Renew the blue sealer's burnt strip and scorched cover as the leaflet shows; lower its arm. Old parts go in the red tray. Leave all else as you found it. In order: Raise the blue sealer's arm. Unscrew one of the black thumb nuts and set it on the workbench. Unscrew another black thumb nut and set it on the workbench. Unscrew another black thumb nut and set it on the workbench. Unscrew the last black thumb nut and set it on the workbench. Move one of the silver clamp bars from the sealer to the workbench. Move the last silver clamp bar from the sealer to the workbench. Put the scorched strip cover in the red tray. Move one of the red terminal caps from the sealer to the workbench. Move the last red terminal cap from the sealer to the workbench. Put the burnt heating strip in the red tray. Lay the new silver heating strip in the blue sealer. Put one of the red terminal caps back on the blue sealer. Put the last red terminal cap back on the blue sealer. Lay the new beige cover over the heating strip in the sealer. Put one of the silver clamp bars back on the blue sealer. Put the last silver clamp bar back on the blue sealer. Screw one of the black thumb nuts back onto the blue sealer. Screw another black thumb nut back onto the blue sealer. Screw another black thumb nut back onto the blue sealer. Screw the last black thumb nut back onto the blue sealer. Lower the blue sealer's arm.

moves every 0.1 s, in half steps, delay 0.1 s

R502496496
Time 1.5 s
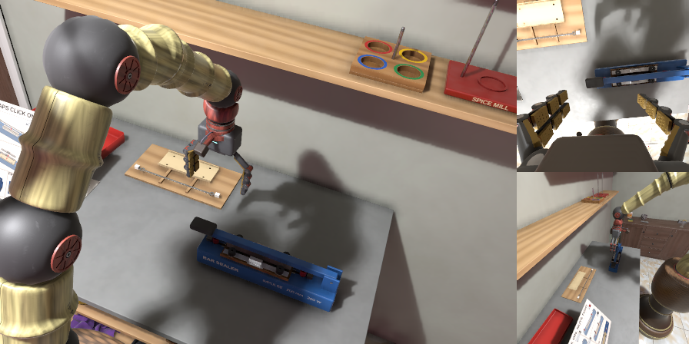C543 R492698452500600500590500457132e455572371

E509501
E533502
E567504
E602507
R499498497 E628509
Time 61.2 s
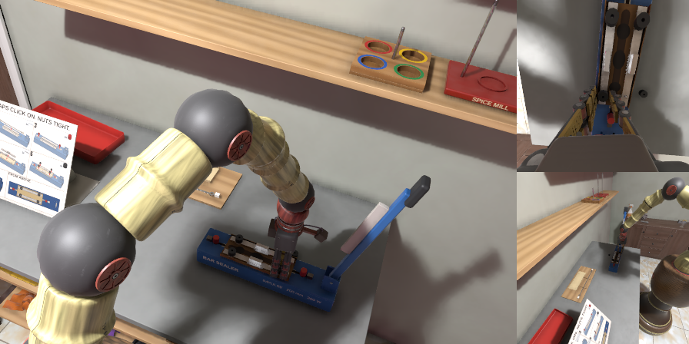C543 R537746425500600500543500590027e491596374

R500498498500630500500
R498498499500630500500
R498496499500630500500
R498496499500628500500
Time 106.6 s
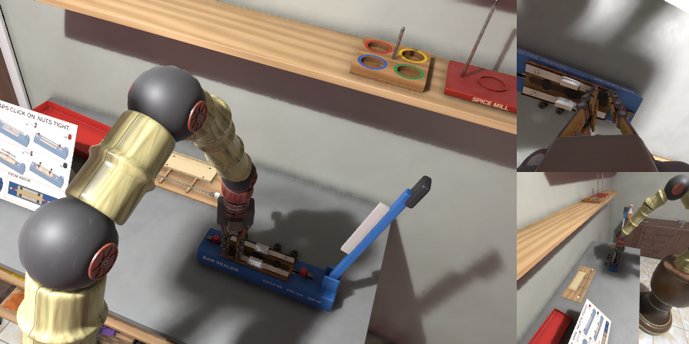C543 R504746438500600499400500497020e475593382

hold
hold
R502496500502450500500
R502496500502400500500
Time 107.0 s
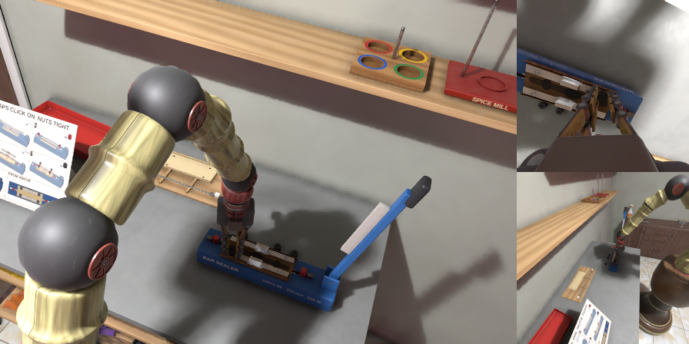C543 R504746438500600499401500487019e475593382

R502496500502372500500
R502496500502370500500
R502496500500368502500
R502496500500368502500
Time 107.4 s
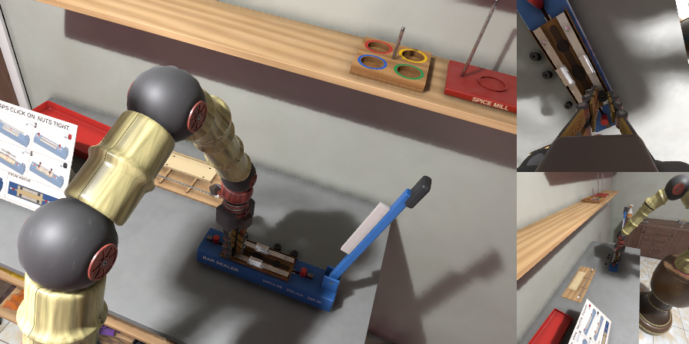C543 R504746438500600500447500415019e475593382

R502496500500370502500
R502496500500370500500
R502496500502368500500
R502496500500368500500
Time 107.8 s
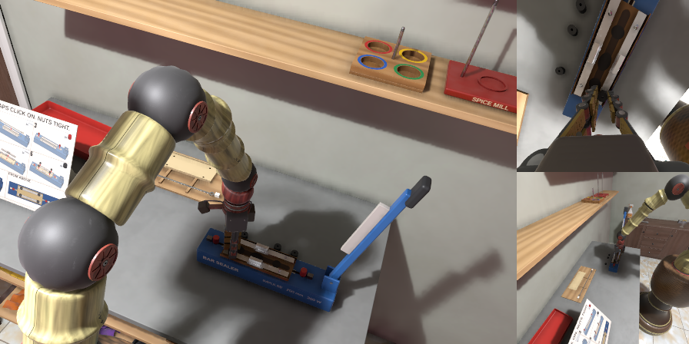C543 R505746438500600500521500402019e475593382

R500496500500370500500
R500496500500372502500
R500496498500370502500
R500496498500370502500
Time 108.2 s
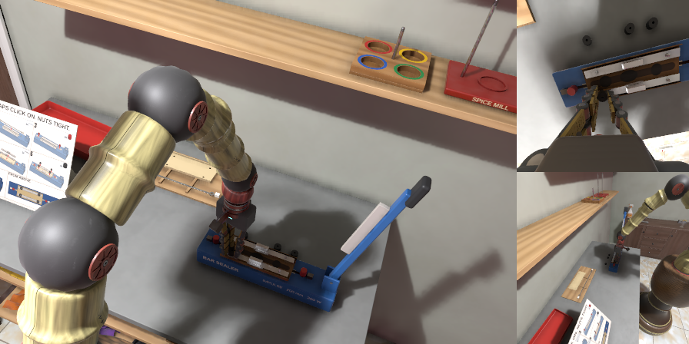C543 R505746438500600499594500466019e475593382

R500496498502372500500
R500496498502372501500
R500496498500372502500
R500496498500370500500
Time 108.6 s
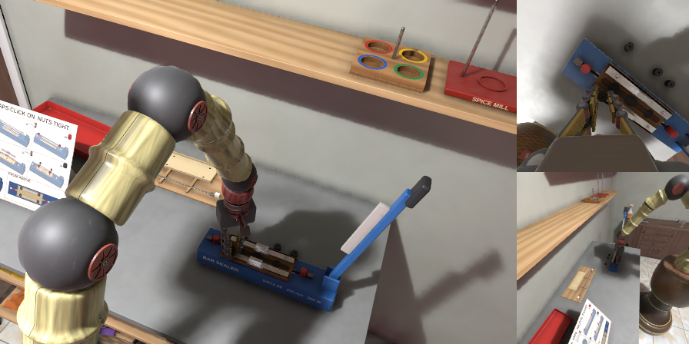C543 R505746438500600500586500552019e475593381

R501496498500370500500
R501496498500370500500
R501496498500372500500
R501496498500374500510
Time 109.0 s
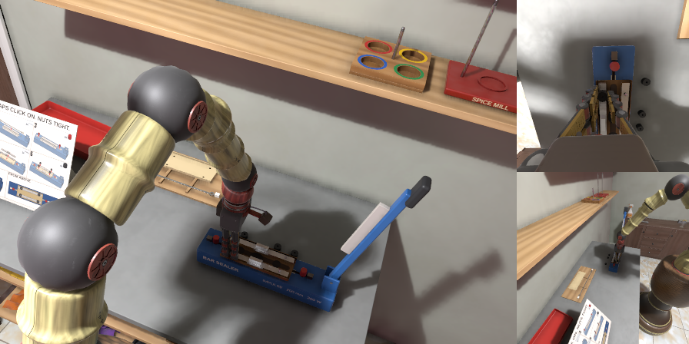C543 R505746438500600500524500597019e475593381

R501496498500384500508
R501496498500400500500
R501496498500438500500
R501496498500474500500
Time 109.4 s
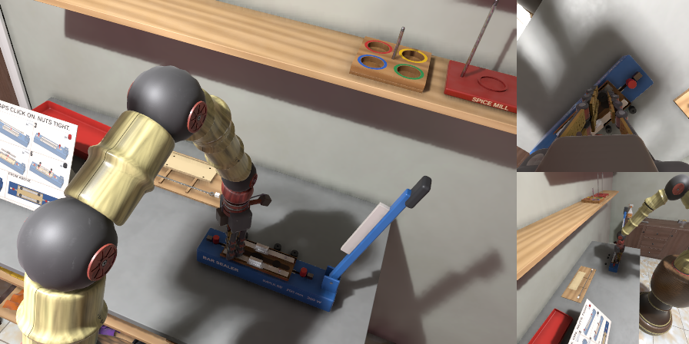C543 R505746438500600500449500586022e475593381

hold
hold
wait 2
R501498498500550500500
R501498498500598500500
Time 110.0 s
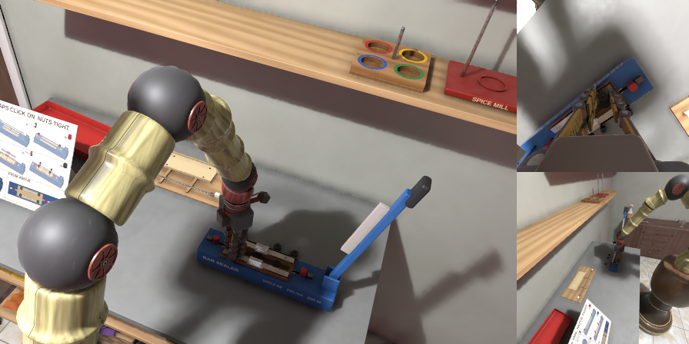C543 R505746438500600500448500585027e475593381

R501496498500626500500
R499496496500628500500
R499496496500630500500
R500498498500630500500
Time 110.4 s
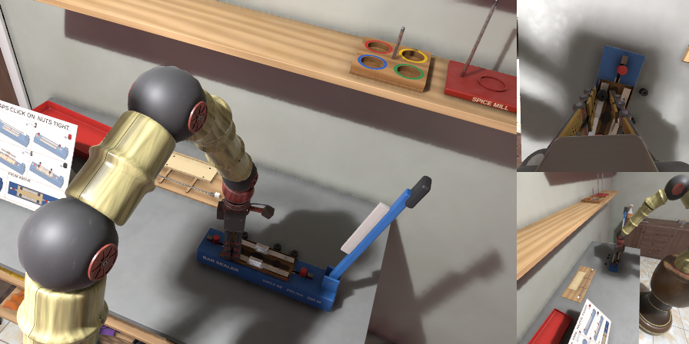C543 R505746438500600500520500598027e475593381

R502498500500628500500
R501498498500628500500
R501496498500628500500
R499496496500630500500
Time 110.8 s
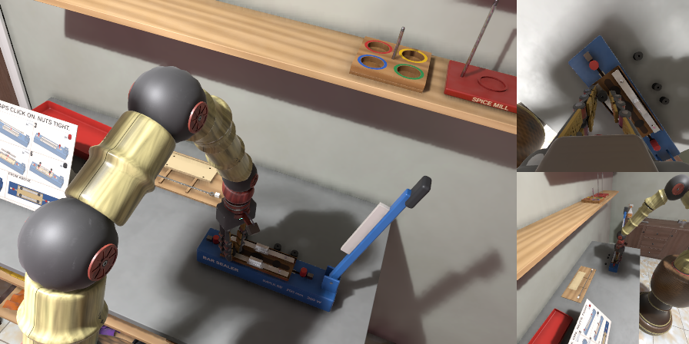C543 R505746438500600500593500536027e475593381

R500496498500630500500
R500498498500628500500
R501496498500628500500
R501496498500628500500
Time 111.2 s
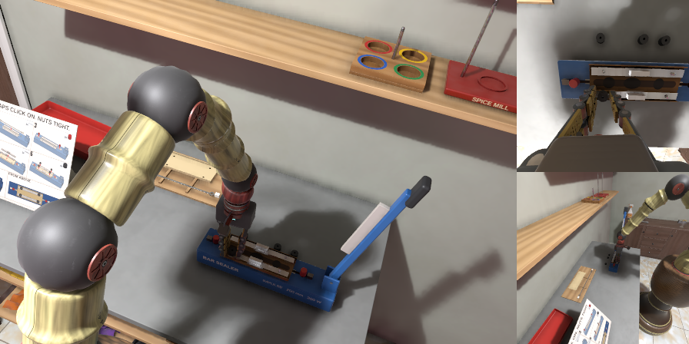C543 R505746438500600500587500450027e475593381

R501496498500630500500
R500498498500630500500
R500498498500628500500
R500496498500628500500
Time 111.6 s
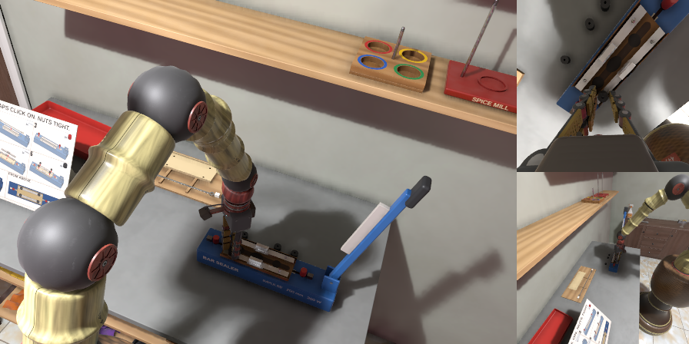C543 R505746438500600500515500401027e475593381

R500496498500628500500
R499496496500630500500
R501498496500630500500
R501498498500626500482
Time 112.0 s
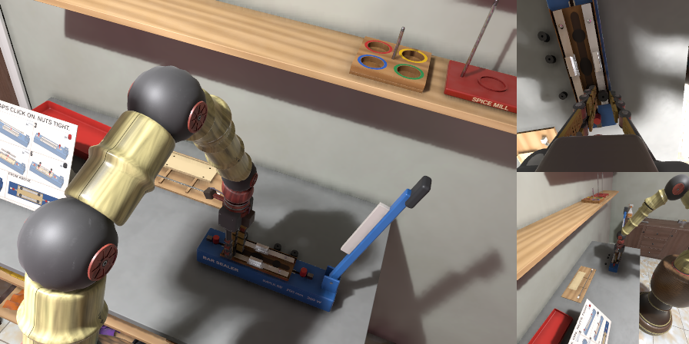C543 R505746438500600500442500419027e475593381

R501498498500616500500
R500496498500600500500
R500496498502562500500
hold
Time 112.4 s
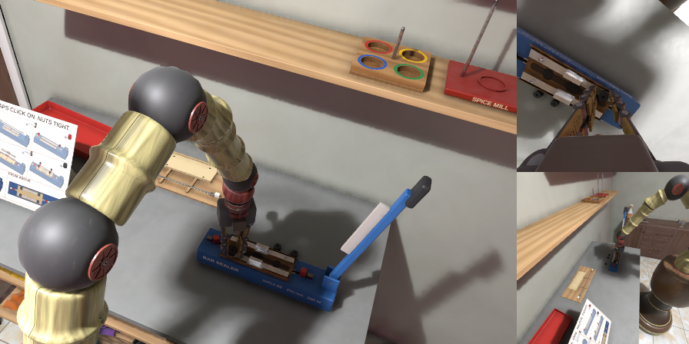C543 R505746438500600500400500492026e475593381

R500496498500504500500
R501496498
hold
hold
